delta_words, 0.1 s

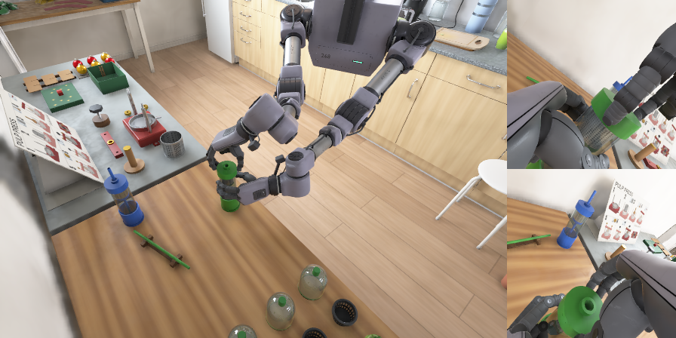R -79 582 600, -1 100 -1, -98 -1 19, 56, tips 12 10 124, 24 82 125, 5 79 126, -12 42 57, -27 39 52. L -83 641 602, -79 18 58, 59 0 80, 39, tips 16 -21 124, 23 -75 125, 5 -76 126, -12 -43 56, -28 -40 51. Base. Camera 762, 0 70 71, 100 0 0

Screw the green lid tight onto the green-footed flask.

R left 1 down 1 ccw 17 open 1t502501500i500502500m500501500r500500500l500500500 L right 1 tipaway 0 close 15t500491498i501507499m499507498r500500500l500500500 B500500500
